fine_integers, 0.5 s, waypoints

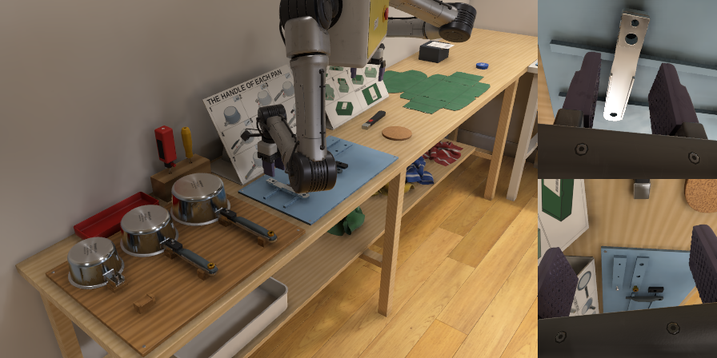R 29 -465 182, 1 14 -99, -100 6 0, 94. L 187 109 65, -1 0 -100, -33 -94 0, 42. Base. Camera -350 1415 865, 34 -79 -51, -93 -37 -4
2870,-46470,18244,-20855,22087,1424,9400,18686,10931,6492,-30959,5310,102,4186,0,0,0

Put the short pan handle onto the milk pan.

2878,-46436,18231,-20848,22079,1434,9400,18650,10773,5356,-30969,5309,112,4186,1,-2,0
